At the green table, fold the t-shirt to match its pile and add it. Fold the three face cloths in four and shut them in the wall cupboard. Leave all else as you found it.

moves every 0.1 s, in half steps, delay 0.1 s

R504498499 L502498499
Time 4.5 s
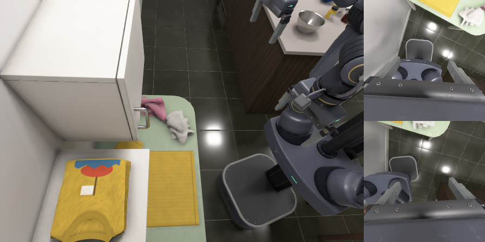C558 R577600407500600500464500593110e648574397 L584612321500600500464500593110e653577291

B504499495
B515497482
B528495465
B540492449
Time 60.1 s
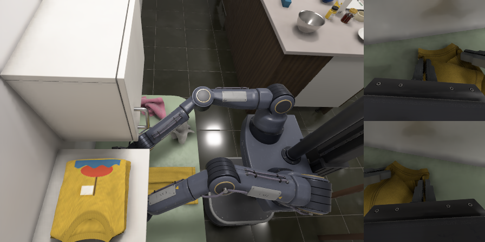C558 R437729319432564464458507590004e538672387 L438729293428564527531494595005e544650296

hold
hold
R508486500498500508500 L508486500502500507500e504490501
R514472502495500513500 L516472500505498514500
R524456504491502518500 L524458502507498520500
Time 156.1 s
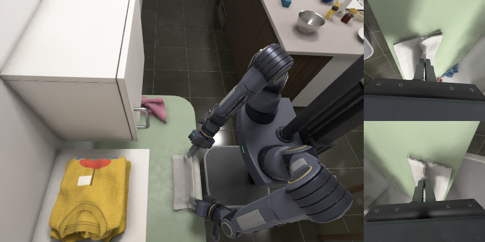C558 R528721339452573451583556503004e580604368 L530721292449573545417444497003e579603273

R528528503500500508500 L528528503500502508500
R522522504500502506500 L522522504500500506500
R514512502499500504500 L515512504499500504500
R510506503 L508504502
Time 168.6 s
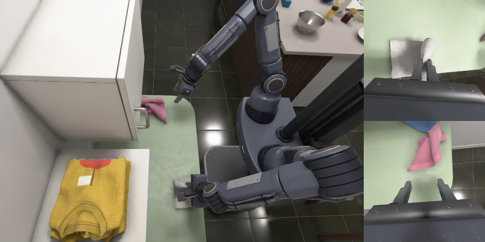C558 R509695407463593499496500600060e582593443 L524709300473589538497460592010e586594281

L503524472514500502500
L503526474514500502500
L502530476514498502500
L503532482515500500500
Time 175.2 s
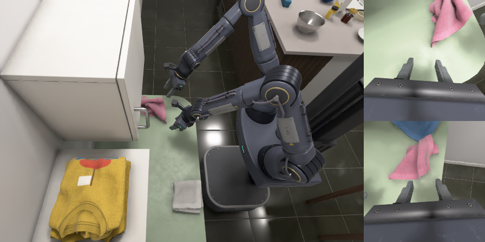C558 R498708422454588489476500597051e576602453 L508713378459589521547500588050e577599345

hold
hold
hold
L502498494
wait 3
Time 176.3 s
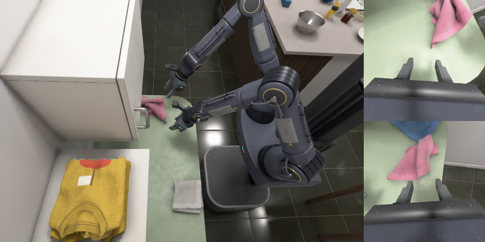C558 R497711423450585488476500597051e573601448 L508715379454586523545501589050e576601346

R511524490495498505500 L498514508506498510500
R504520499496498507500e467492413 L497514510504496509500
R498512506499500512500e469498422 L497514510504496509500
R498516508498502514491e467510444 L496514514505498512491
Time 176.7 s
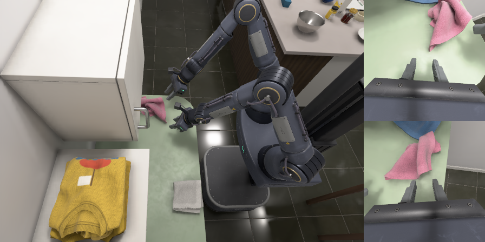C558 R498716422444582484475501597037e567599431 L507719381448581525543500590037e574604349

R500534508497502520500 L493526521508494519500e475532516
R498546508496502524500 L489536526511492521500e471546525
R488540505497500518500 L485532519508494517500
R482528499497500510500 L483522516
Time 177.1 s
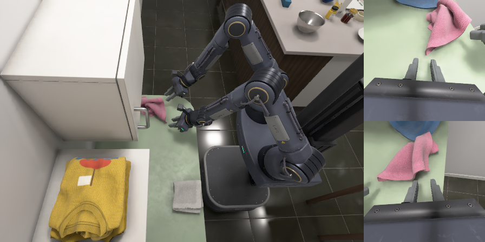C558 R497724424433573483476500597028e556607422 L504725386437573527539500592028e569612354

R479522494 L482518512501500502500
R477516492 L484514506
R478508490 L484508504
R478500490 L486502505
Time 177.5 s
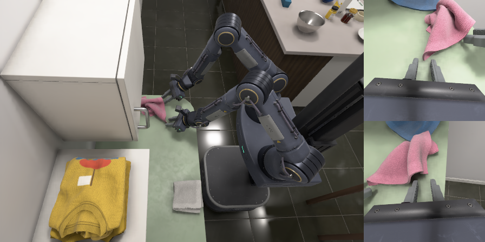C558 R492728424431571483476500597028e552612421 L500729389435571527539500592028e567616356

R477498492 L486498505
R477498492 L486496505
R477498492 L486498505
R479498493 L486498505
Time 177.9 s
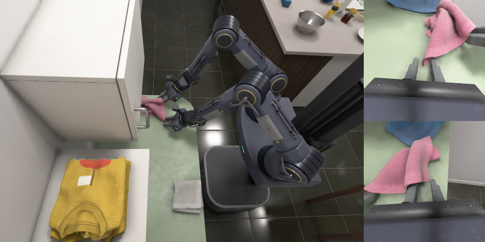C558 R486729422431571483476500597028e551613421 L497729390435571527539500592028e566618356

R485498494 L491498502
R493498496 L496498501
hold
hold
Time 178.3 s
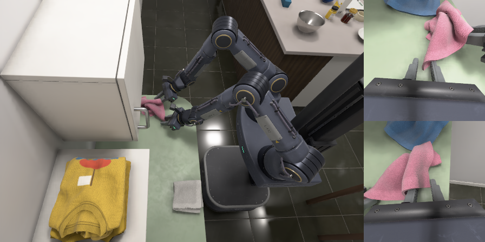C558 R483729421432571483476500597028e551614421 L495729391435571527539500592028e566618357

R502498499500500500492 L502498499500500500493
R501498498 L500496500
R499496496502500501486 L496496501500500500487
R499498496
R501498496500500500473 L501498498502500501482
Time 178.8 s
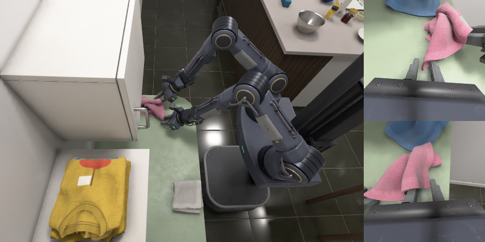C558 R483728421431571483476500597020e550614420 L494729391435571527539500592014e566619357

R503498497
hold
R502498494
hold
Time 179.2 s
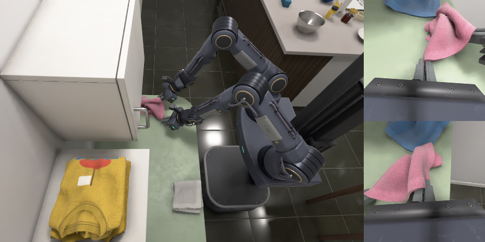C558 R483729421432571483476500597003e550614420 L494729391435571528539500592003e565618356

hold
R502498499
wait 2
R508486500505494497500 L506486493496504499500
R516472500510488494500 L509472488495510497500
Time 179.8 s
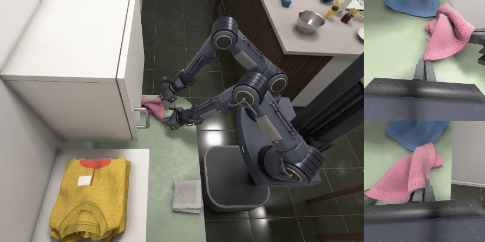C558 R483728420432571483475500597003e551613421 L494729391435571528539500592003e566617356

R523458500513484491500 L515458483491516494500
R527450499516480488500e550452544 L518450478489520493500
R527456501516480486500e549462556 L516454477489518493500
R519462499515482489500e538470530 L513462481491516494500
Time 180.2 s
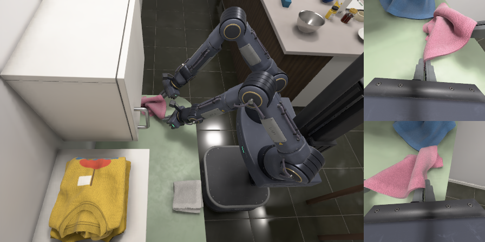C558 R488719420440578482462493592003e561604429 L497719387442576530550504586003e568608347

R515464498515482491500e523472475 L513466483491516494500
R521466491515480489500 L514466479491518494500
R526464486518478486500 L517462473489520493500
R526462486521476485500 L517460473487520493500
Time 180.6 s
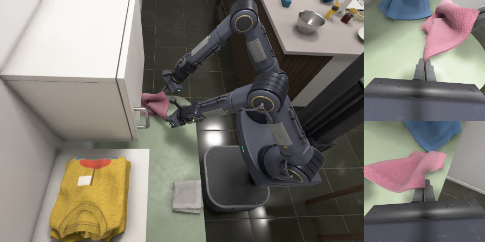C558 R491712420449584483449486585003e566597419 L500712383450581532561507579003e570602338

R526460488521474485500 L517458473487522493500
R525462490521476485500 L517460473488522491500
R523462490521476485500 L518460472488522491500
R524460488521476485500 L518460472487522493500
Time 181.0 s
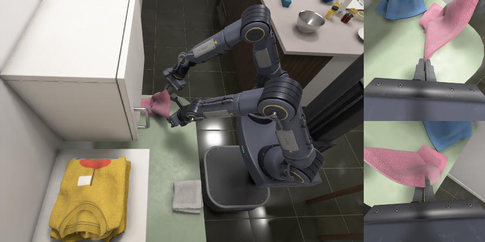C558 R496703417462592488433481571003e572594402 L503703378460586531574510567003e574596329

R523460490521476485500 L519460474487522493500
R524460488520476487500 L520460472488522491500
R524462486520476487500e523504444 L518460470488520491500
R528462480520476487500e522510433 L521462468487520493500
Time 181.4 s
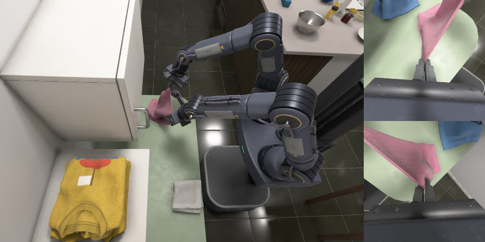C558 R501695415473596496419479555003e578593391 L507695371471591529584510553003e577592321

R529462475521476485500e524512432 L523464467487522493500
R530464473519476484500e522516438 L524464465490522491500
R530464473519476484500e524518438 L524462465488522491500
R530464473520476487500e526520441 L524462465488522491500
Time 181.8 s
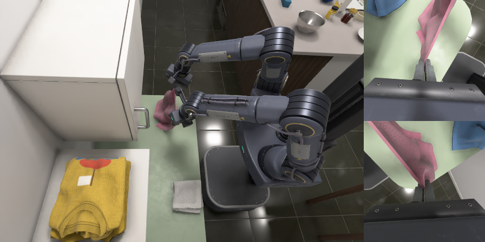C558 R507687409484598507408483536003e584596377 L512687364481595524592509538003e581590315

R528464472520478487500e525522444 L523464467488522491500
R528464472519476484500e524524446 L521464466487522493500
R530464473519476484500e524526448 L524464465487522493500
R530462473518476486500e527528451 L524462465488520491500
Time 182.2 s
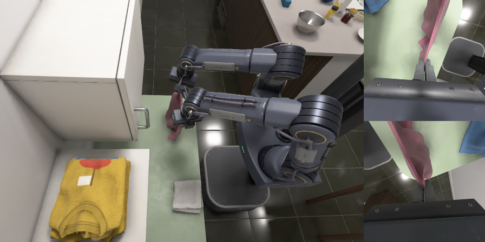C558 R513679403492598520402489517003e590601365 L516679356490598518598506521003e584588311

R528462472518476486500e527530453 L524462465488520491500
R529464468518478486500e525534451 L525464461489520493500
R530470464515482489500e526540449 L526470457491516494500
R533476451508490494500e530546448 L531476446495510497500
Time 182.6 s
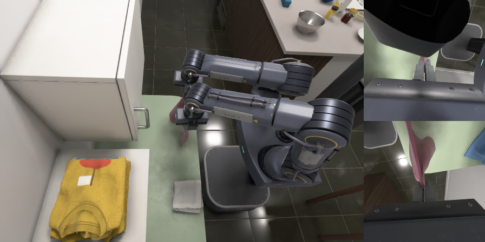C558 R519671396498595532400498499003e597608354 L521671348498599511600501506003e588586307

R535482437e536538458 L534482432
R537486431 L538484427
R535488437 L534486432498500499500
R526490455 L525490453
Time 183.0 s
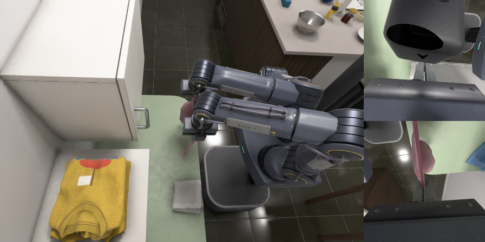C558 R527667382498594534400499496003e606614347 L528667333499600509600500504003e598584298

R514494477 L515494473
R506498493 L507498489
hold
hold
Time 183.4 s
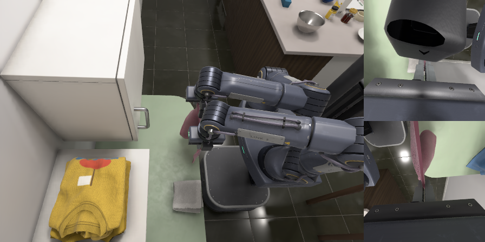C558 R529666377499594534400500497003e608614346 L531667327500600509600500504003e601584296

R501498502
hold
hold
R501500504 L503498503
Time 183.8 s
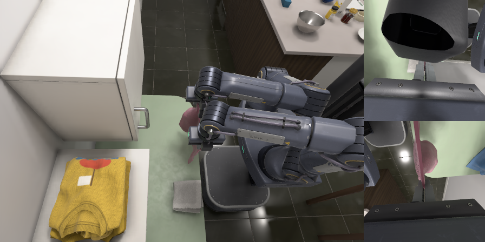C558 R529666377499594534400500497003e608614346 L531667328500600508600500504003e601584296

R500500506 L503498505
hold
hold
L501498502
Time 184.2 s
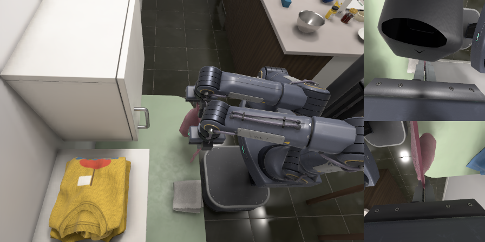C558 R529666377499594534400500497003e607614346 L531667328500600508600500504003e600584296

hold
hold
hold
hold
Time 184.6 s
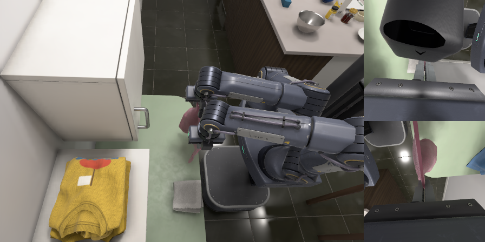C558 R529666377499594534400500497003e607614346 L531666328500600508600500504003e600584296

hold
hold
hold
hold
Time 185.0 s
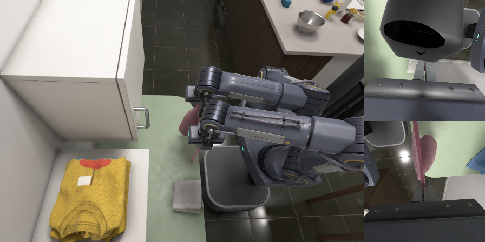C558 R529666377499594534400500497003e607614346 L531666328500600508600500504003e600584296

hold
hold
hold
hold
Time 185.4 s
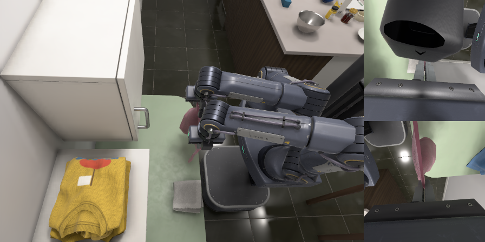C558 R529666377499594534400500497003e607614346 L531666328500600508600500504003e600584296

hold
hold
hold
hold
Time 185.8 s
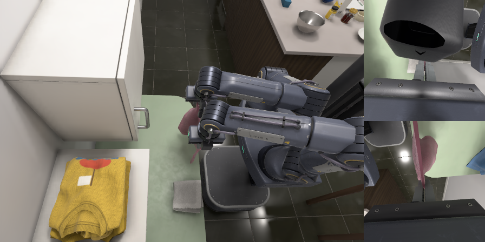C558 R529666377499594534400500497003e607614346 L531666328500600508600500504003e600584296

hold
hold
hold
hold
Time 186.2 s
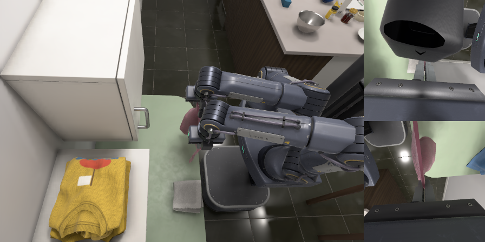C558 R529666377499594534400500497003e607614346 L531666328500600508600500504003e600584296

hold
hold
hold
hold
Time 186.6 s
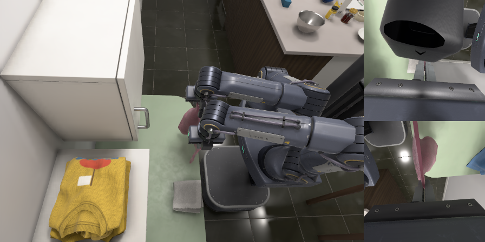C558 R529666377499594534400500497003e607614346 L531666328500600508600500504003e600584296

hold
hold
hold
hold
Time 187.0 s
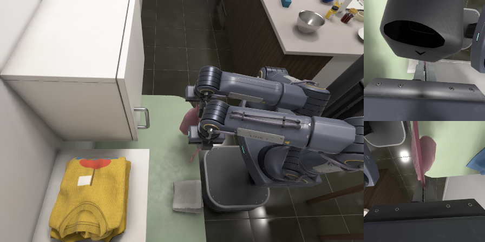C558 R529666377499594534400500497003e607614346 L531666328500600508600500504003e600584296

hold
hold
hold
hold
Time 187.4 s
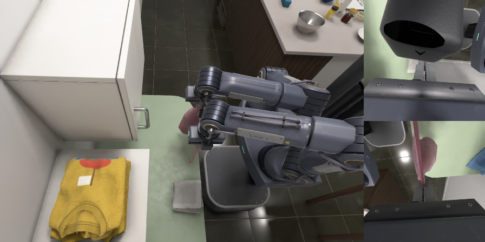C558 R529666377499594534400500497003e607614346 L531666328500600508600500504003e600584296

hold
hold
hold
hold
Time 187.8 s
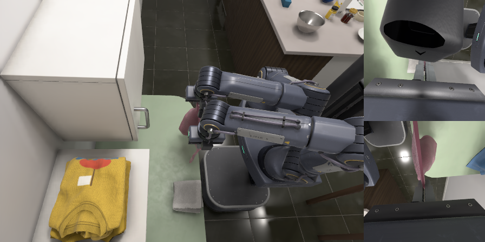C558 R529666377499594534400500497003e607614346 L531666328500600508600500504003e600584296

hold
hold
hold
hold
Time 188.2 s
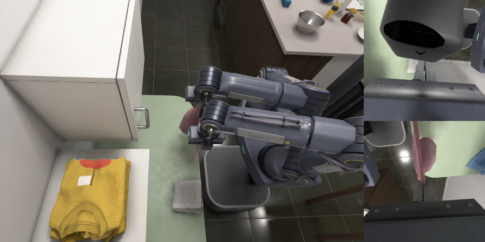C558 R529666377499594534400500497003e607614346 L531666328500600508600500504003e600584296

hold
hold
hold
R503500503504498499500 L504500501
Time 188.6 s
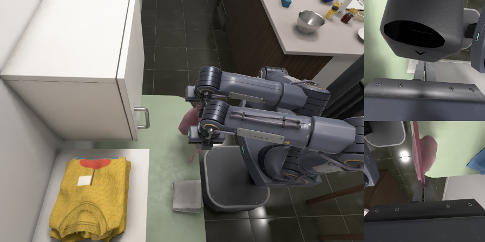C558 R529666377499594534400500497003e607614346 L531666328500600508600500504003e600584296

R505502505506498500500 L504502499502500501500
R506504508508500500500 L506504500
R508506508512500501500 L508506500502500499500
R508506508514500502500 L507508498502500499500
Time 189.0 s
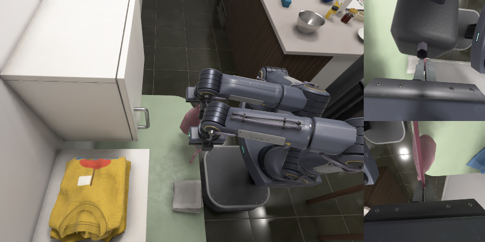C558 R530667378499592539400500496003e608617344 L531667328500600510600500504003e601584295

R508506510512500501500 L507506498504500501500
R506504508508500500500 L507504498
R504502507506500500500
L502500501
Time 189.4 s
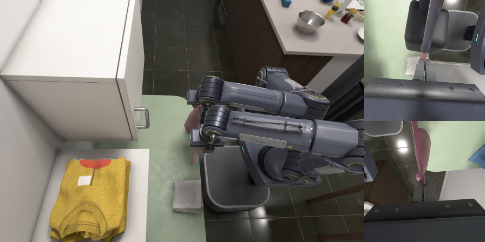C558 R531669379498589546400500496003e610620342 L533669327500599512600500504003e602584295

hold
R503500505
hold
hold
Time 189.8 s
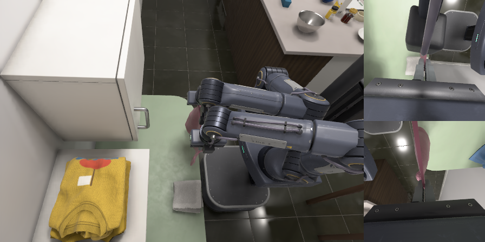C558 R531669379498588547400500496003e610620342 L532669328500599512600500504003e602584295

hold
hold
hold
hold
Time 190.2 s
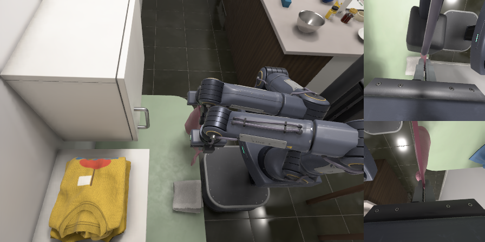C558 R531669379498588547400500496003e610620342 L532669327500599512600500504003e602584295

hold
hold
hold
hold
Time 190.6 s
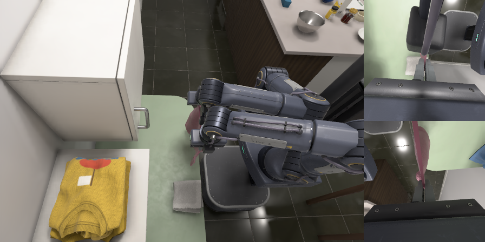C558 R531669379498588547400500496003e610620342 L532669327500599512600500504003e602584295

hold
hold
hold
hold
